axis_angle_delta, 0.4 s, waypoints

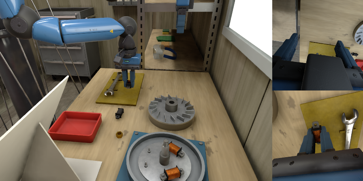R 420 -45 71, 0 0 -100, -100 0 0, 18. L 616 165 254, 0 0 -100, 0 -100 0, 94. Base. Camera 562 -695 424, -15 85 -50, 99 16 -2

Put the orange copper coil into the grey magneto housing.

right position: 4.6 -13.4 1.1; rotation: -0.16 0.16 -0.97 2.0; gripper: 0.0
left position: 0.0 0.0 0.0
base: 0.0 0.0 0.0
